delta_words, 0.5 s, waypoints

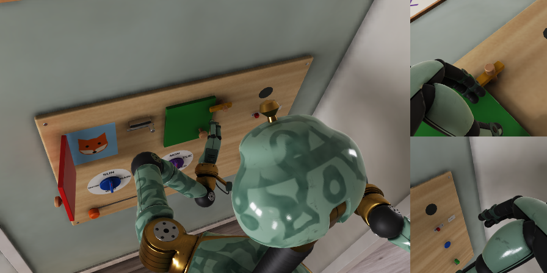R 354 689 457, -58 61 54, 70 5 71, 81, tips 13 -10 103, 18 89 104, 3 90 105. L 130 887 694, -4 30 95, -11 95 -30, 38, tips 13 -14 104, 17 -64 105, 4 -65 105. Camera 1890, 10 79 60, 99 -12 0

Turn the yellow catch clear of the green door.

R near 2 tipaway 0 L right 6 down 4 away 28 ccw 9 tipright 2 open 1t500499499i500500500m500501500
